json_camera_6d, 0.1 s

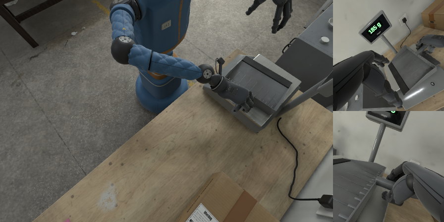R 321 -39 691, 53 37 76, 66 38 -65, 17, tips 17 29 123, 25 64 124, 6 62 124, -14 67 120. L 348 -330 601, 2 40 92, -68 -67 30, 96, tips 17 13 122, 29 -106 123, 6 -107 125, -18 -107 121. Camera 759, -2 -40 -92
{"right": {"position": [0.321, -0.039, 0.691], "rotation": [0.529, -0.847, 0.046, 0.659, 0.376, -0.652], "gripper": 0.017, "thumb": [0.017, 0.029, 0.123], "index": [0.025, 0.064, 0.124], "middle": [0.006, 0.062, 0.124], "ring": [-0.014, 0.067, 0.120]}, "left": {"position": [0.348, -0.330, 0.601], "rotation": [-0.733, 0.629, -0.259, -0.680, -0.668, 0.303], "gripper": 0.096, "thumb": [0.017, 0.013, 0.122], "index": [0.029, -0.106, 0.123], "middle": [0.006, -0.107, 0.125], "ring": [-0.018, -0.107, 0.121]}}

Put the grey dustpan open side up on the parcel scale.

{"right": {"position": [0.321, -0.039, 0.691], "rotation": [0.529, -0.847, 0.046, 0.659, 0.377, -0.651], "gripper": 0.051, "thumb": [0.017, 0.011, 0.123], "index": [0.027, 0.079, 0.124], "middle": [0.006, 0.076, 0.125], "ring": [-0.015, 0.078, 0.121]}, "left": {"position": [0.348, -0.330, 0.601], "rotation": [-0.733, 0.629, -0.260, -0.680, -0.667, 0.303], "gripper": 0.096, "thumb": [0.017, 0.013, 0.122], "index": [0.029, -0.106, 0.123], "middle": [0.006, -0.107, 0.125], "ring": [-0.018, -0.107, 0.121]}}
